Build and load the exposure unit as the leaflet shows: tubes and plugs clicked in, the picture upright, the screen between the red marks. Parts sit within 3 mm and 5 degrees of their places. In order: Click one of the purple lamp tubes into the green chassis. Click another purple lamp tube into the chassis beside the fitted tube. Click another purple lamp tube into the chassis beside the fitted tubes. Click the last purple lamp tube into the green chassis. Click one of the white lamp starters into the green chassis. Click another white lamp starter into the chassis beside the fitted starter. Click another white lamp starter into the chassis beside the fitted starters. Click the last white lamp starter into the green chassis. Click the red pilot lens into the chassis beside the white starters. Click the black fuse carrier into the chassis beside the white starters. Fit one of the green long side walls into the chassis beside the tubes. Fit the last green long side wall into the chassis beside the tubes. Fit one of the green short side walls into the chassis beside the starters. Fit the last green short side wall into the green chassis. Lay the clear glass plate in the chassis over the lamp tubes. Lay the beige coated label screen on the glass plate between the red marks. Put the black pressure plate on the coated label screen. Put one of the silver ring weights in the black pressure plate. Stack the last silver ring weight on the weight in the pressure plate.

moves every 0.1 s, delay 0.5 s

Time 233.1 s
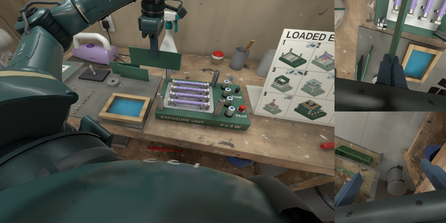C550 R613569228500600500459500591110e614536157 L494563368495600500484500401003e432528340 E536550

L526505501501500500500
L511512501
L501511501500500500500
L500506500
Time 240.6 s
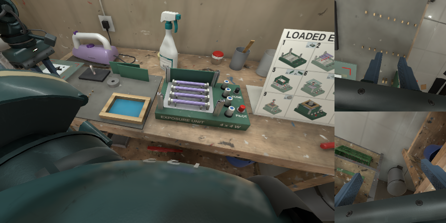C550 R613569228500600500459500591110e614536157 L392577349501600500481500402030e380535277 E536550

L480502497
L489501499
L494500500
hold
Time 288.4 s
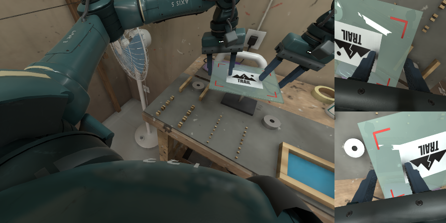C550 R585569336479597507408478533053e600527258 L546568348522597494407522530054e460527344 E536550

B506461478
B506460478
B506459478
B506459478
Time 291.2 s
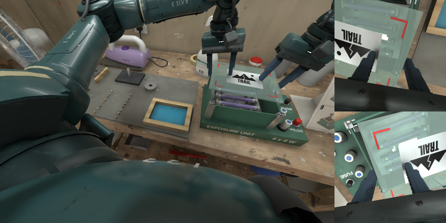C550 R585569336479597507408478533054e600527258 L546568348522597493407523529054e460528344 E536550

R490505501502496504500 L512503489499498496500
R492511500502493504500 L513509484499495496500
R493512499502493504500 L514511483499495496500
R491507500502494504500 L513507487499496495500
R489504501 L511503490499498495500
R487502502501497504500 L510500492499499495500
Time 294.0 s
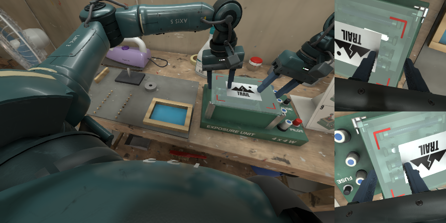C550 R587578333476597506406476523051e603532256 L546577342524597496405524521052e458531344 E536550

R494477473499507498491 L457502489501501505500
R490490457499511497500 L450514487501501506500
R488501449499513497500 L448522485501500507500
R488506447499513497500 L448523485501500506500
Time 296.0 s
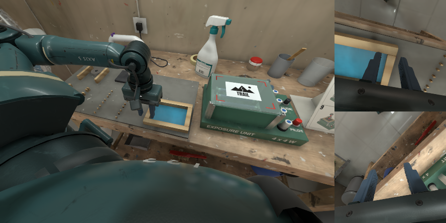C550 R593572256495600506439492579050e625530182 L481596324500600500403500524034e406538326 E536550

R518498476498506499500
R512499485499504499500
R506500493
hold
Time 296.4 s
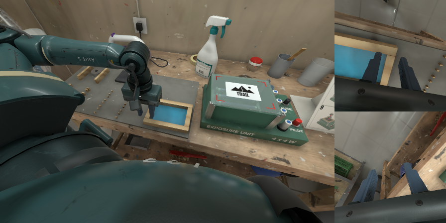C550 R606571238498600503452497588050e618535163 L481596324500600500403500524034e406538326 E536550

R500500500499500500500
hold
hold
L502502508500500500496
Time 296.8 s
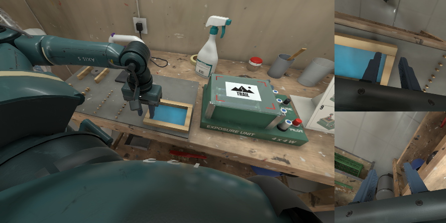C550 R613570228500600501459499591050e614536156 L481596324500600500403500524034e406538326 E536550

L503505517
L504507524
L505507525
L504510519
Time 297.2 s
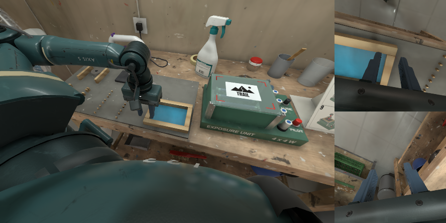C550 R613570228500600500459500591050e614536157 L481596324500600500403500524034e406538326 E536550

L502513512
L501513505
L500510501
L500506500
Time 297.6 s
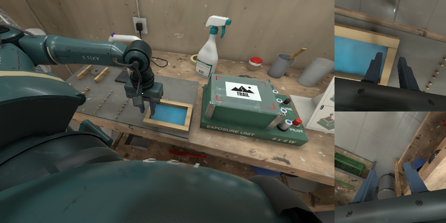C550 R613570228500600500459500591050e614536157 L483598332500600500403500524030e408538327 E536550

hold
L500500500
L500500500500500500470
hold
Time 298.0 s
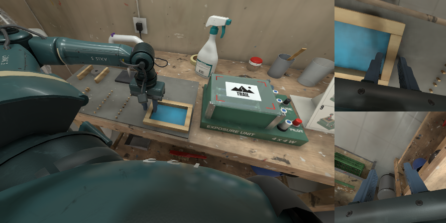C550 R613570228500600500459500591050e614536157 L484603336500600500403500524030e409539328 E536550

L500500500
hold
hold
hold
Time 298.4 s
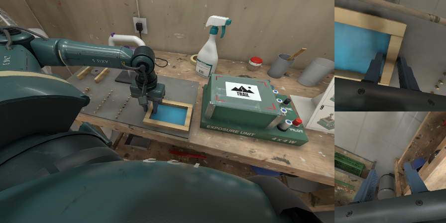C550 R613570228500600500459500591050e614536157 L484604336500600500403500524030e409539328 E536550

L500489500
L500476500
L501461500
L501452500
L503447501e505485502
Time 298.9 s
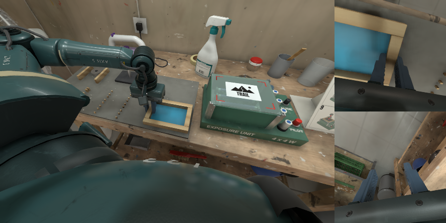C550 R613570228500600500459500591050e614536157 L484604336500600500403500524017e409539328 E536550

L508449501
L523458502
L538471503
L548484505500499500500
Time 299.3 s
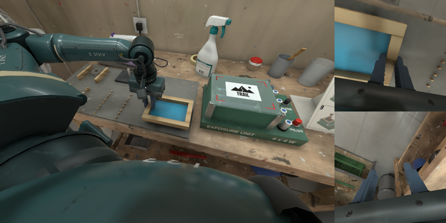C550 R613570228500600500459500591050e614536157 L484595336500600500403500524017e409538328 E536550

L552493505
L554498505
L555499505e553492514
L554499504500499500500e552490509
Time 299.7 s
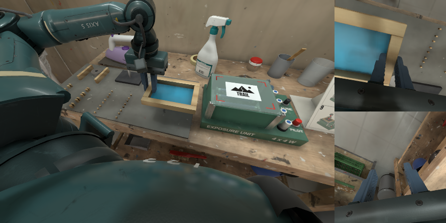C550 R613570228500600500459500591050e614536157 L488575336500600500403500524017e414532331 E536550

L554498504
L554498505
R500499500 L553498505
L548501505
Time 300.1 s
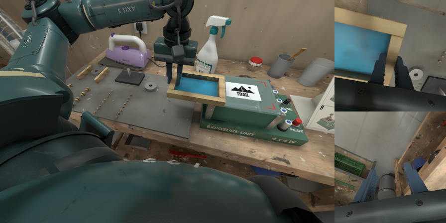C550 R613570228500600500459500591050e614536157 L511570338499600500403499523017e440527342 E536550

L539504504
L523508503
L508511501
L501510501
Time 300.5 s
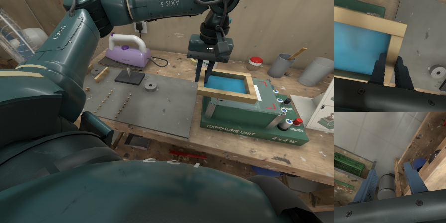C550 R613570228500600500459500591050e614536157 L534569340499600500403499522017e462524343 E536550

L499506501500499499500
L500503500
hold
hold
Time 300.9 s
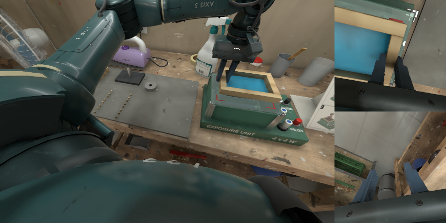C550 R613570228500600500459500591050e614536157 L547571341499600500403499522017e473525342 E536550

hold
L500503500
L500506500501501500500
L499507500
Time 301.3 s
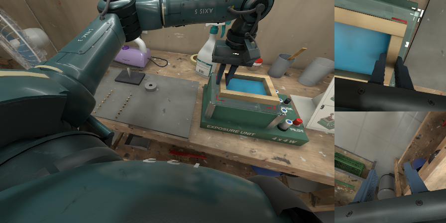C550 R613570228500600500459500591050e614536157 L547573341500600500402500521017e472526342 E536550

L500505500
hold
hold
hold
L500501500501499501513
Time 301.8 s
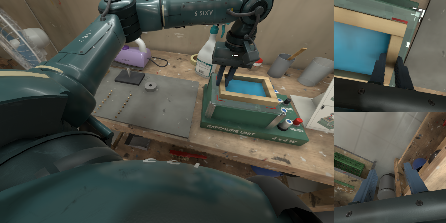C550 R613570228500600500459500591050e614536157 L547575341499600500402499522017e473527342 E536550

L500500500
hold
L500497501500500500500
L500488500
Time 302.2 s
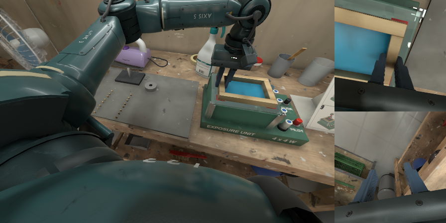C550 R613570228500600500459500591050e614536157 L547576341500600500403500522017e472527342 E536550

L498476501
L492466504
L482465508
L468480515
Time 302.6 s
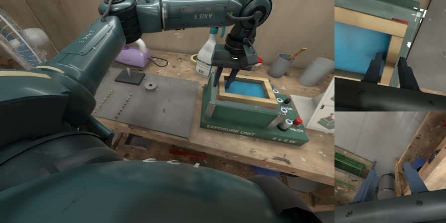C550 R613570228500600500459500591050e614536157 L547576341499600501402499522030e473527342 E536550

L457500520500501500500
L452512523e453507504
L451514523e453507501
L452514523
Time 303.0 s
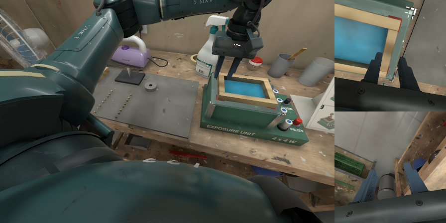C550 R613570228500600500459500591050e614536157 L545566343500600501402499522030e472523342 E536550

L451514523
L451514523
L451514523
L452514522499501500500
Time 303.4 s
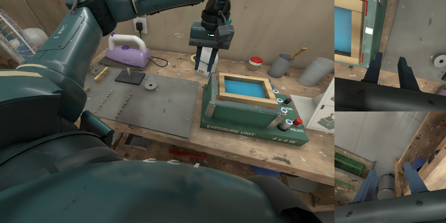C550 R613570228500600500459500591050e614536157 L525566352500600501403500523030e451524343 E536550

L452513522
L452513523
L452513523
L452513523
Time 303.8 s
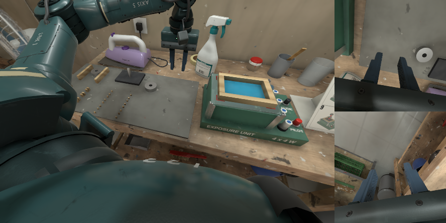C550 R613570228500600500459500591050e614536157 L505572362500600501403500523030e433529341 E536550

L452514523
L452514523
L452513522
L456512521
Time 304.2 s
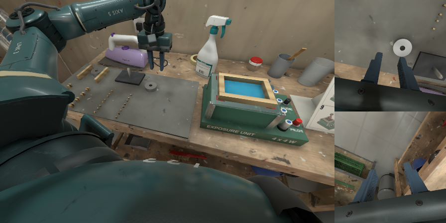C550 R613570228500600500459500591050e614536157 L487577370500600500403500523030e422532336 E536550

L462510518
L472508513500501501500
L482505509
L490503505
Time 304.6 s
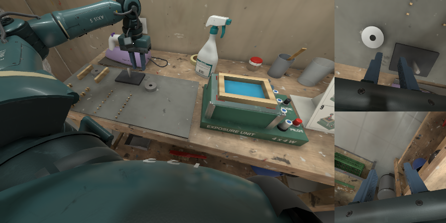C550 R613570228500600500459500591050e614536157 L465583381500600500403500523030e410536329 E536550

L495501502
L498500501
L500500500
hold
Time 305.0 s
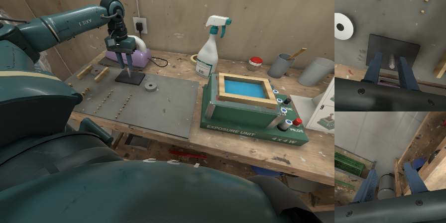C550 R613570228500600500459500591050e614536157 L453587386500600500403500524030e407536327 E536550

hold
L503502508500500499494e506497504
L506505515e512496508
L506510514
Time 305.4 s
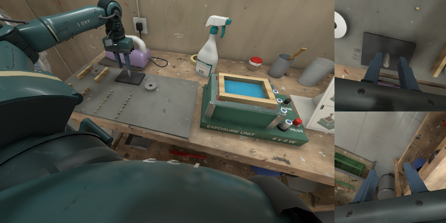C550 R613570228500600500459500591050e614536157 L451587387500600500403500524030e407537326 E536550

L503515508
L500518504
L500518501
L500515500
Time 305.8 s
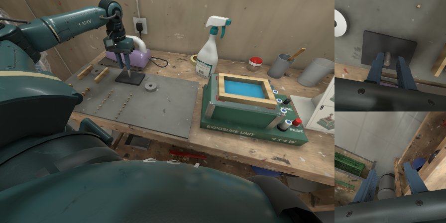C550 R613571228500600500459500591050e614536157 L452589390500600500403501524024e409536328 E536550

L500512500
L500507500
hold
hold
